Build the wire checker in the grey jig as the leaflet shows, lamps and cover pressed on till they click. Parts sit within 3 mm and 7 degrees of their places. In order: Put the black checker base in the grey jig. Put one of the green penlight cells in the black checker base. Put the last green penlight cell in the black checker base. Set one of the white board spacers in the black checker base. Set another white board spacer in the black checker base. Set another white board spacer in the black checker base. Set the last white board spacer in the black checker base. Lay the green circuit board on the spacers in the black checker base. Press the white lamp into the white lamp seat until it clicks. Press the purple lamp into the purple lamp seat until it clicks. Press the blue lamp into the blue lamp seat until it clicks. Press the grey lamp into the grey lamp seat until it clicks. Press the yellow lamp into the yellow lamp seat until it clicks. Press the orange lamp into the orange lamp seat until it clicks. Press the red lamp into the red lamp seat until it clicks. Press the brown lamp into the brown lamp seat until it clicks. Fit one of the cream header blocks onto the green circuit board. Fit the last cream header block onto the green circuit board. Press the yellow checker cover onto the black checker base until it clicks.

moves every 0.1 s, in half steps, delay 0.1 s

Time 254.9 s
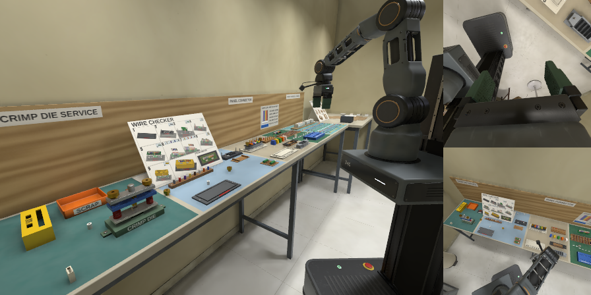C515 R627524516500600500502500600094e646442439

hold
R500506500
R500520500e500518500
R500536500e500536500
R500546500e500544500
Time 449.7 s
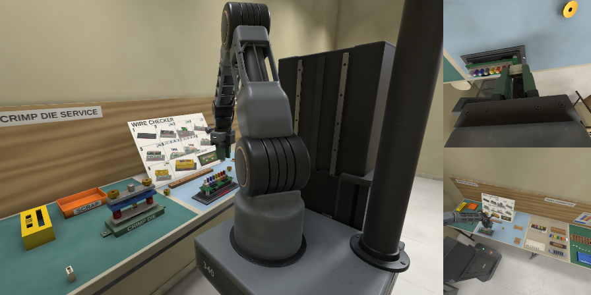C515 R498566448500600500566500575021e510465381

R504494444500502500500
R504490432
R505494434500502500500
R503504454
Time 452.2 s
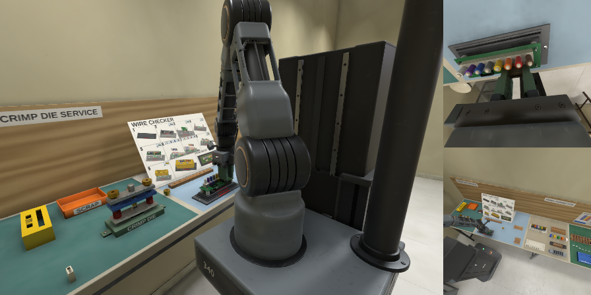C515 R499580432499600501568500573027e510464378

hold
hold
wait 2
R500490500
R497476497500498500505
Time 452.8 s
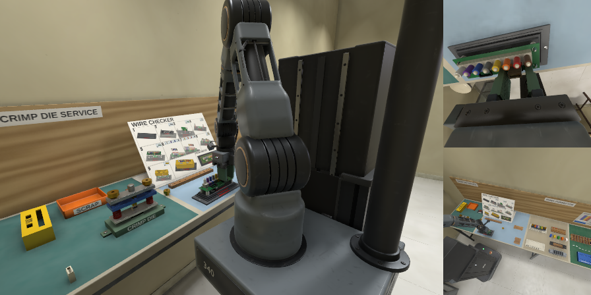C515 R499580432499600501568500573030e510463378

R483462482500490500500
R469458462500480500500
R454466449500472500500
R445480439498468499500
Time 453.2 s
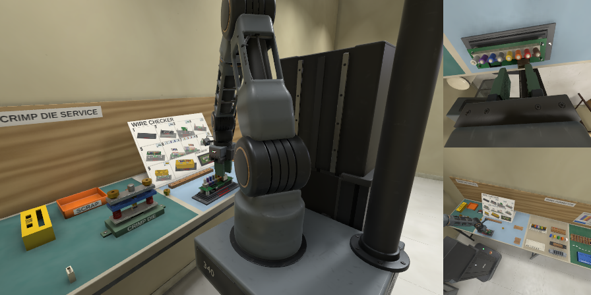C515 R494572426498600501560500580035e510459368

R437490430498466499500
R431498424500466500500
R429500421500466500500
R429500421498466499500
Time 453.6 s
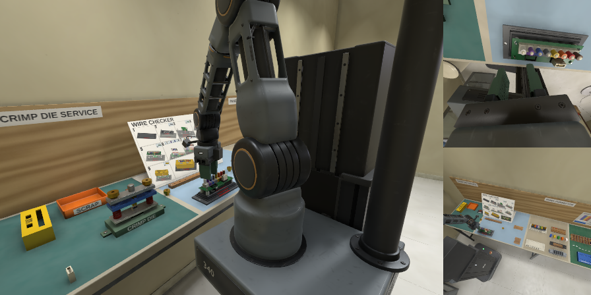C515 R480570410499600501538499593035e508457358

R429502421498466499500
R428502421499466502500
R428500421499466502500
R428500421497466501500
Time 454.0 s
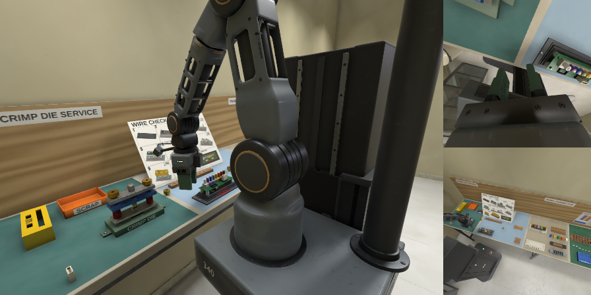C515 R464570393499600501512499599035e506456353

R427500423498466499500
R427500423498466499500
R429500421497466501500
R428500421499466502500
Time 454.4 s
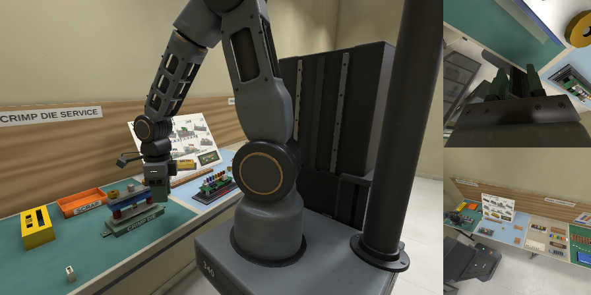C515 R449570375500600500486500599035e501457351

R428502421500466500500
R428502421498466499500
R427500423497466501500
R427500423499464502500
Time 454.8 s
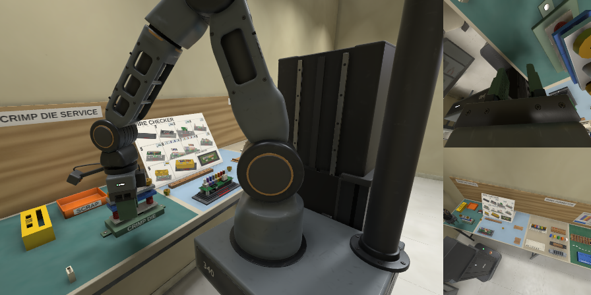C515 R434570358500600500461500592035e491460347

R434502427500464500500
R440508435498466499500
R447524444497470501500
R457538454499478502500
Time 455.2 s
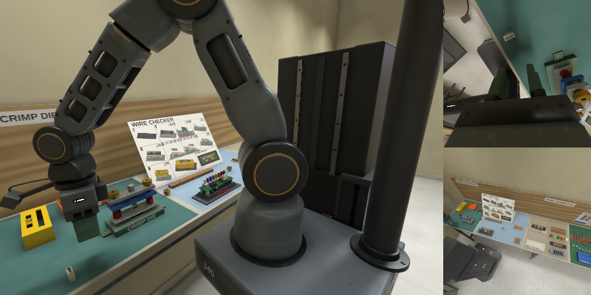C515 R420572343501600500438500578035e481464343

R472538471500486500500
R487532489
R496522499
R500510500
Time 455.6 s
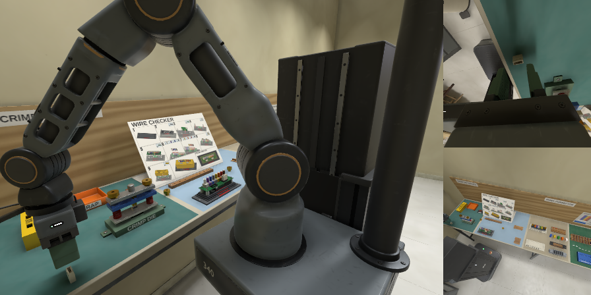C515 R415579337501600500431500573035e474468341

R500504500
hold
hold
hold
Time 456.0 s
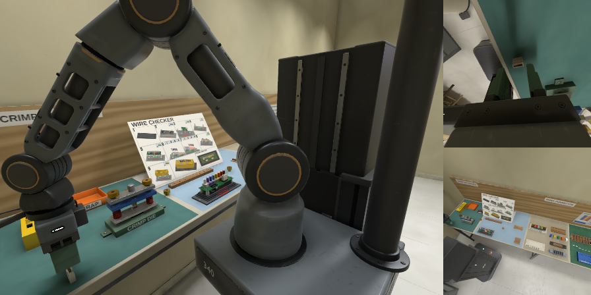C515 R415580337500600500431500573035e474468341

hold
R503520505500492500500
R505540510499486502500
R504544508500490500500
R501534503500496500500
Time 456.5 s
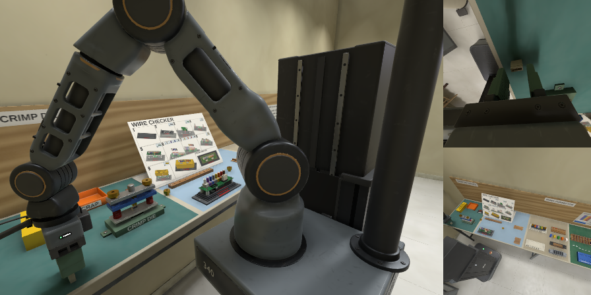C515 R416587339500600500427500568035e470471341

R500518500
R500506500
hold
R500500500500500500494
hold
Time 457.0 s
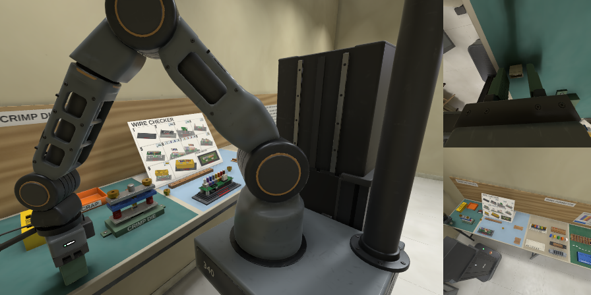C515 R416589339500600500426500568035e468472341

hold
hold
hold
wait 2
R500500500500500500494
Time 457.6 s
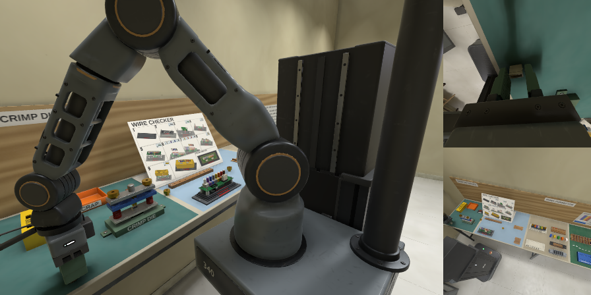C515 R416589339500600500426500568029e469472341

hold
R500500500500500500494
hold
hold
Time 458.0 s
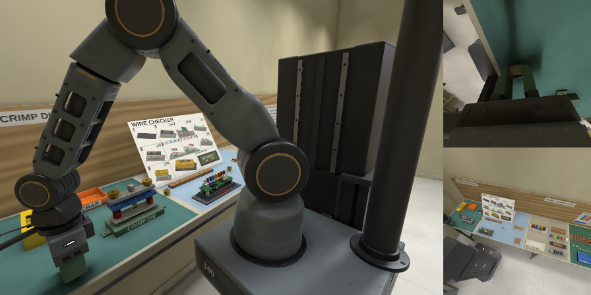C515 R416589339500600500426500568021e469472341

hold
R500500500500500500494
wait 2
R500494500
R501484503500502500500
R513464513500512500500
R525444527500526500500
R535438539500534500500
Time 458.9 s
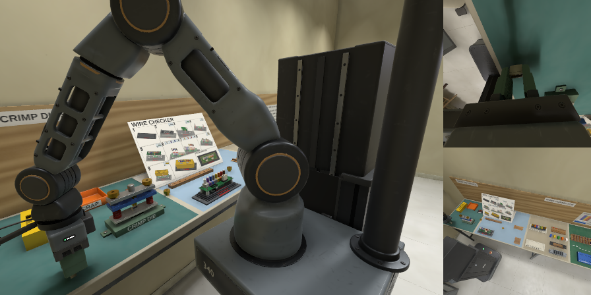C515 R417584341500600500431500572021e475468343

R543446548500536500500
R549460555500536500500
R555472561500536500500
R560484565501536498500
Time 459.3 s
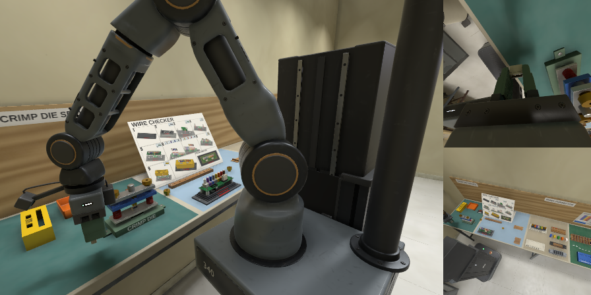C515 R427573352499600500454500589021e488461347

R563494570501538498500
R564500572501538498500
R566502573500536500500
R566502573502536501500
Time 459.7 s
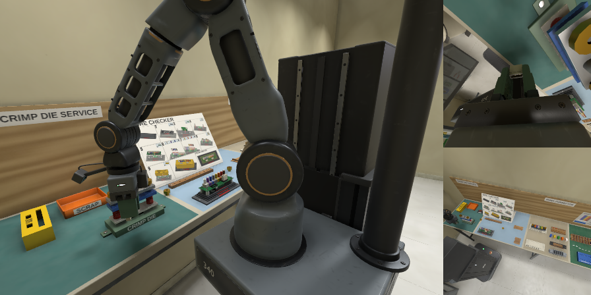C515 R441571367500600499481500598021e498458351

R566500573503536499500
R564500572501536498500
R564502574501538498500
R565502575503538499500
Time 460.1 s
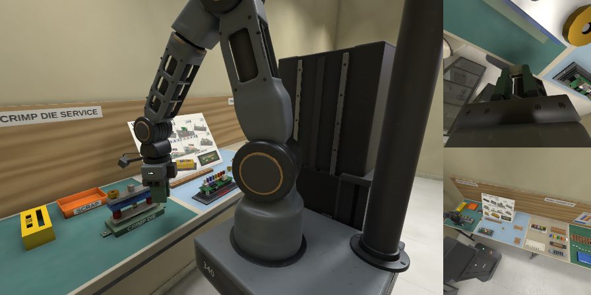C515 R456571383499600499509501600021e504457353

R566500573502536501500
R566500573500536500500
R565500575501536498500
R565500575503536499500
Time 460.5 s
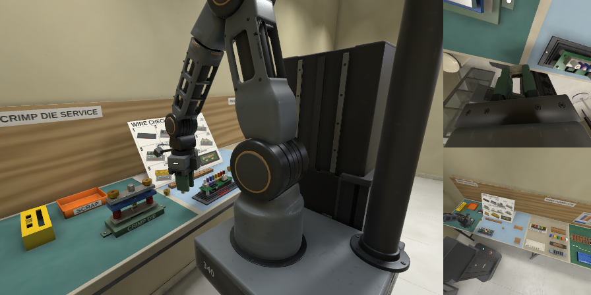C515 R470571400499600499537501593021e507457357

R565500575503536499500
R564500574501536498500
R559502569501534498500
R541512548501524498500
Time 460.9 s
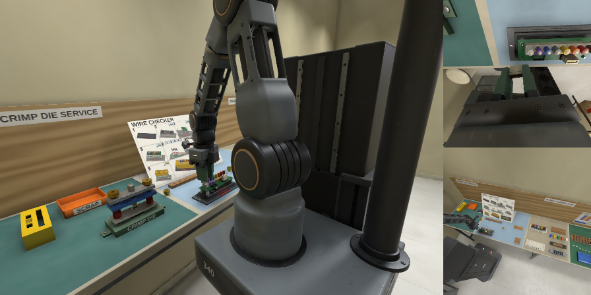C515 R484571415499600500561501579021e509458364

R523518527501512498500
R509516511
R501510504
R499504502502500501500
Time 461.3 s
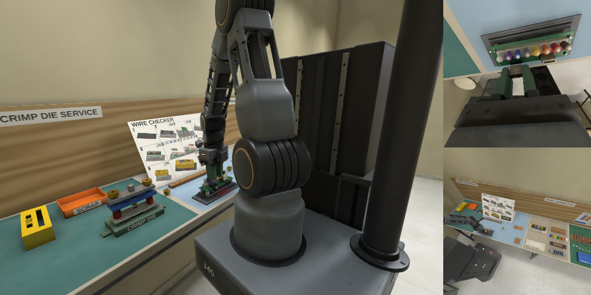C515 R489574421500600500568500574021e508460368

R500502500
hold
hold
hold
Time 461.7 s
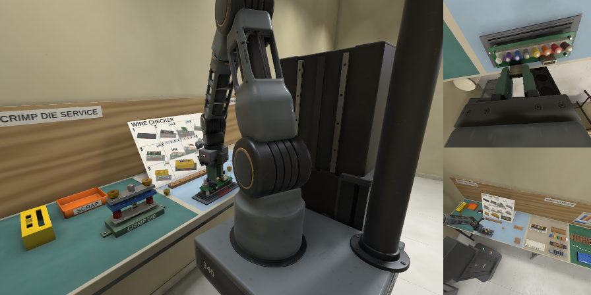C515 R489575421500600501568499574021e508460368

R498508499
R497516497
R499520497497500501500
R500520500
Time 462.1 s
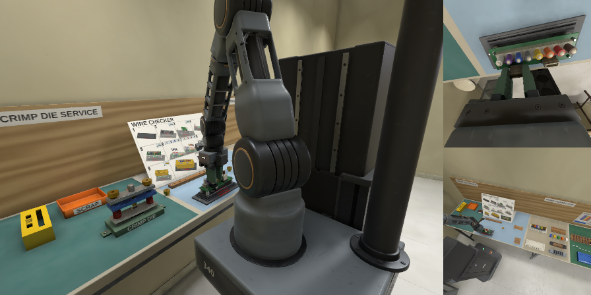C515 R489578420499600500568500574021e507461371

R500516500500500500500
R500512500
R500506500
R500506500500500500510
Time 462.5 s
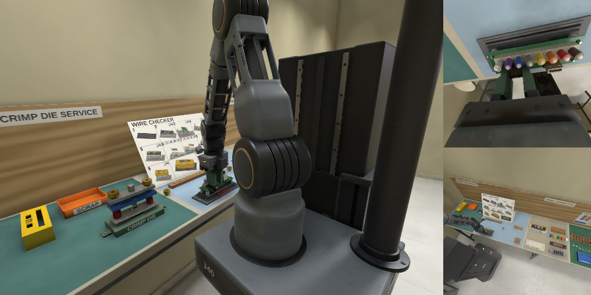C515 R489580420500600500568500574021e507461372

R500506500500500500509
hold
hold
hold
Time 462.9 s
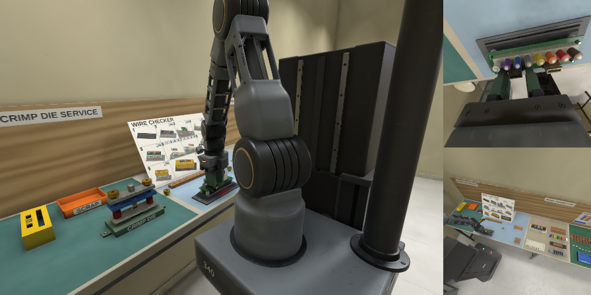C515 R489580420499600501568500574030e507461373

hold
hold
hold
R499486497
R496468499500500500540
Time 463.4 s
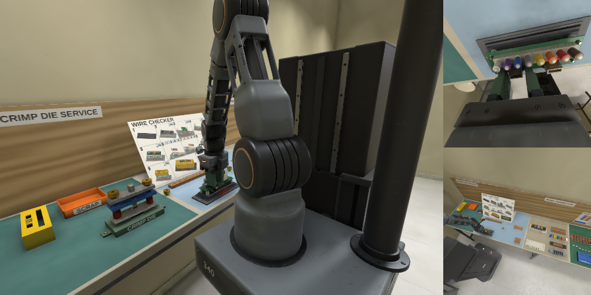C515 R489579420499600500568500574030e507461371

R481448494500500500540
R463434485500500500540
R443430476500500500539
R427436471498502499500
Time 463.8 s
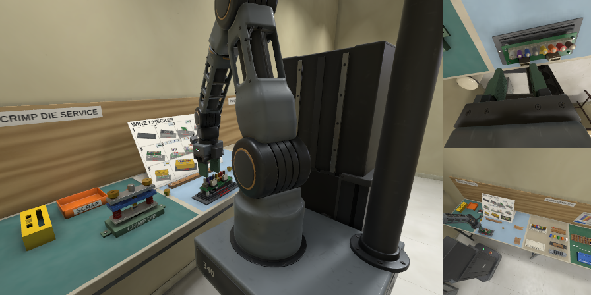C515 R481565417499600501568500574053e509457361

R412454466
R403474463
R397488461
R395496460499502502500
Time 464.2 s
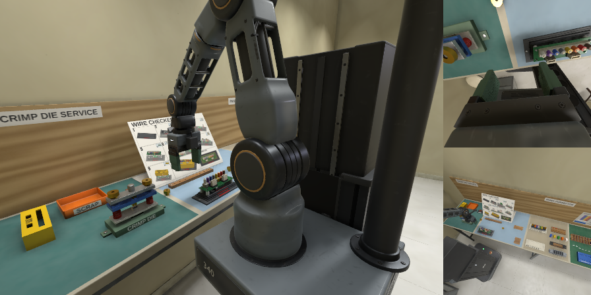C515 R460558409500600500568500573074e505457358

R395502460
R395502460
R395502460
R395502460
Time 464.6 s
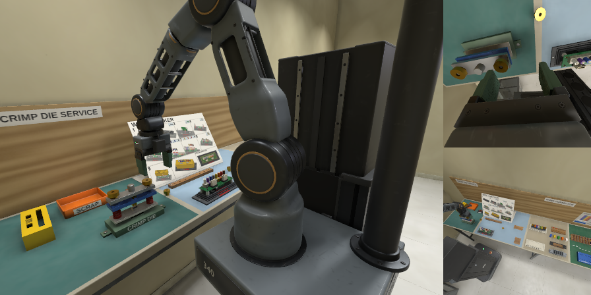C515 R440558402500600501569500572074e498459359

R395502460
R395502460498502499500
R395500462
R395502462499502502500
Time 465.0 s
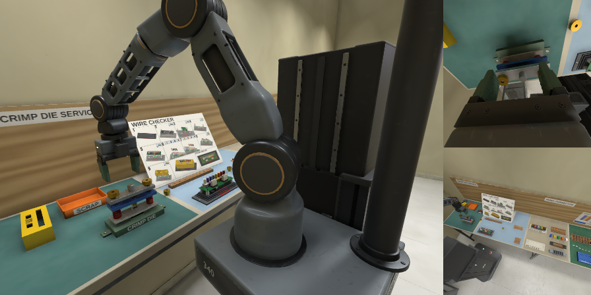C515 R414558392501600500570499572074e481466360

R397502461
R397502461
R395502460
R395506460
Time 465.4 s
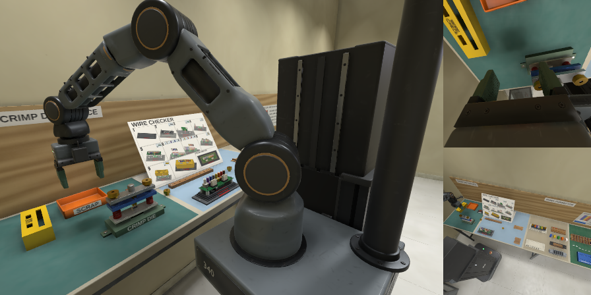C515 R391558383500600500570500571074e467476359

R399518462499502502500
R404532465
R421554471
R444568479500500500500
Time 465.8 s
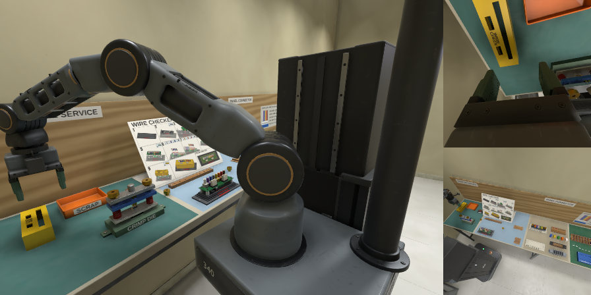C515 R371565375500600500571500571074e452493357

R467560491
R484544497
R496526501
R500514500
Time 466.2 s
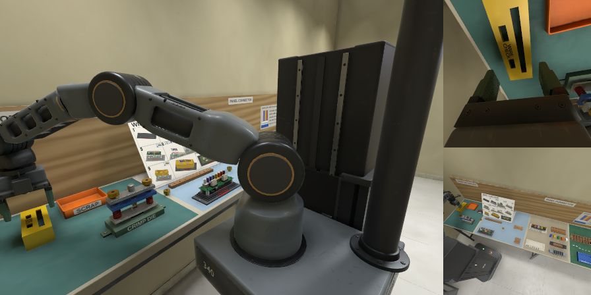C515 R367575373500600500571500571074e447501357

hold
hold
hold
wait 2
R486518516
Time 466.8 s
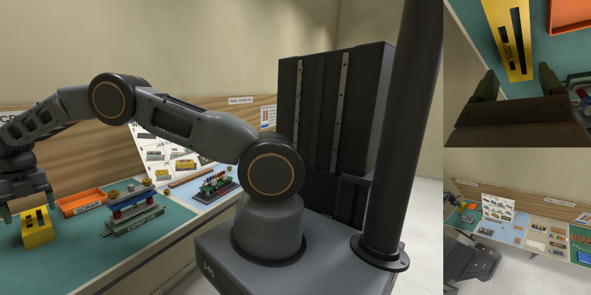C515 R367576373500600500571500571074e447501357

R473534531500502500500
R476542528
R486540516
R494540506
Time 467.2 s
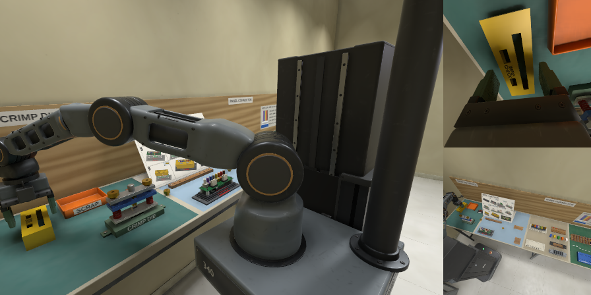C515 R362584378500600500571500570074e443514360

R497538503
R500522500
hold
hold
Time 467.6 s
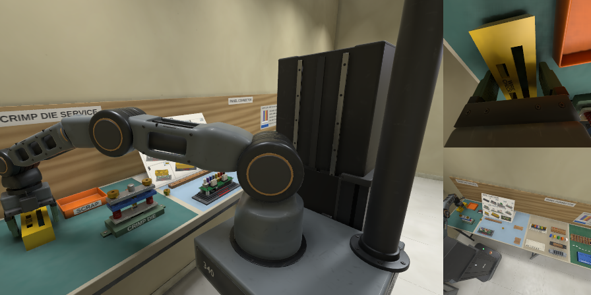C515 R362589379500600500571500570074e442518360

R500500500500500500460
R500500500500500500460
R500500500500500500460
hold
hold
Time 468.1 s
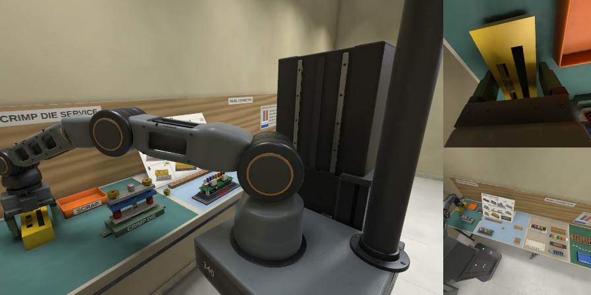C515 R362589379500600500571500570068e442518360

R500500500500500500460
R500500500500500500460
R500500500500500500490
R500500500500500500490
R500500500500500500490
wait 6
R500492500
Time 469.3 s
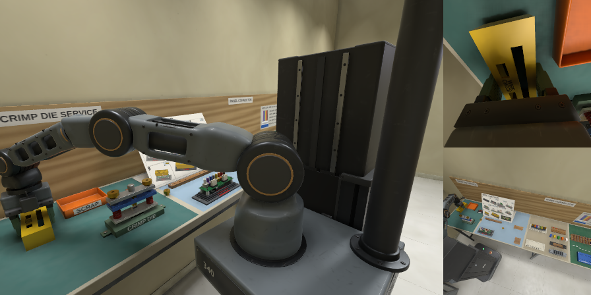C515 R362589379500600500571500570057e442518360

R502482501500498500500
R516460510500488500500
R532440519500478500500
R547428529500470500500
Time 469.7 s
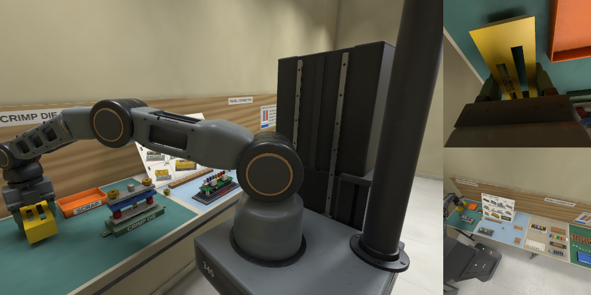C515 R365581381500600500565500576057e445508361

R557434536500466500500
R566448548500464500500
R573464554501464498500
R577482560501464498500
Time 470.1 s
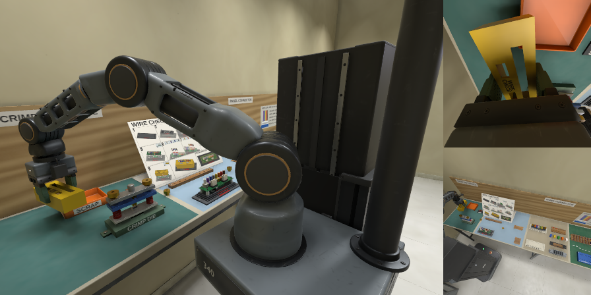C515 R379569391499600500542500591057e456490365

R580494563500466500500
R583500566500466500500
R583500566501464498500
R585498562501464498500
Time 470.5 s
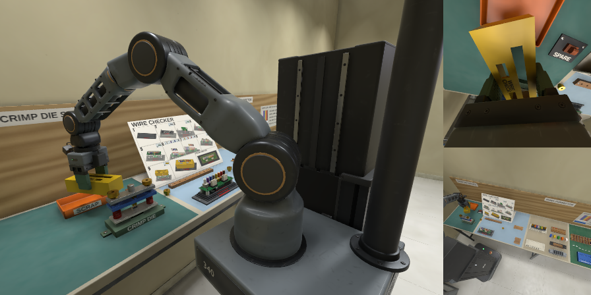C515 R398569405499600500516501599057e466481370

R587498561500466500500
R588496559500466500500
R589496555501466498500
R590496552501464498500
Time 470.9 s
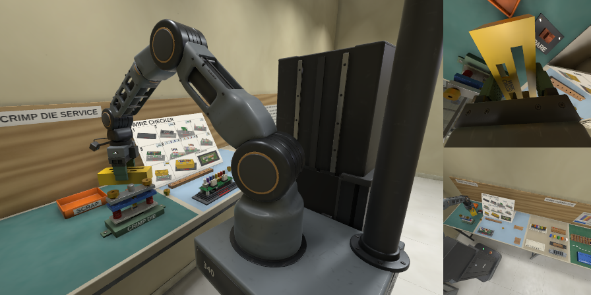C515 R417568419499600499489501599057e476474375

R593494550500464500500
R593494548502464501500
R595492545503464499500
R595492543501464498500
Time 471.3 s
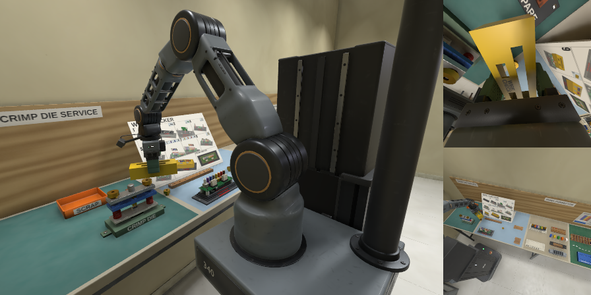C515 R438567429499600500462500593057e487469377

R598492541501464498500
R599492540501464498500
R597490537500466500500
R593490538500468500500
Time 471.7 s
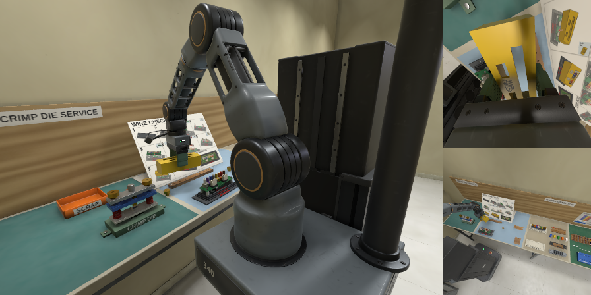C515 R460565438499600499439500579057e496466378

R583494534501470498500
R557506524499478497500
R530514512501488498500
R511514506
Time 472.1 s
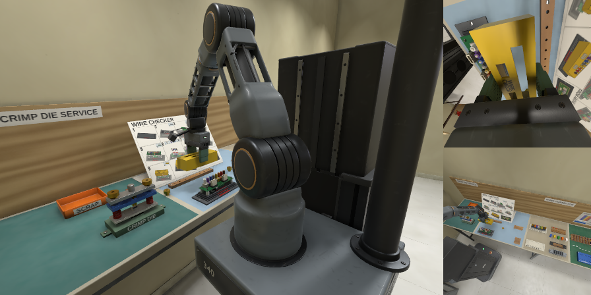C515 R473566444499600499427500568057e501466380

R502508501500500500500
R500504500
hold
hold
